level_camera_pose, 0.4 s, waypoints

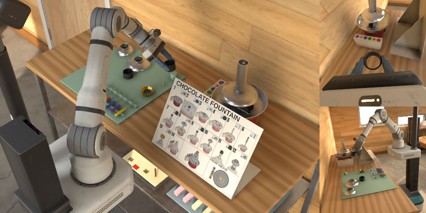R 5 1188 1531, 68 67 -29, -40 1 -92, 49. Base. Camera 1384, -2 68 73, 100 3 0
R501797633568567471460501408049 B500500500

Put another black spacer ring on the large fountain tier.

R530777618574559468460500408040
